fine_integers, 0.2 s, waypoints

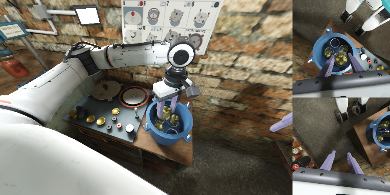R 421 -291 287, 0 0 -100, 51 86 0, 50. L 410 62 207, 0 0 -100, -79 62 0, 57. Base. Head 25 46. Camera 143 34 564, 63 29 -72, 42 -91 0
42146,-29140,28743,8271,30276,-32,4977,41027,6181,20726,13706,-28259,-73,5702,0,0,0,4355,8045

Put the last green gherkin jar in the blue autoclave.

42145,-29119,28690,8199,30301,-9,4977,41078,1804,17526,13561,-28336,36,4399,-48,-5,4,4355,7998
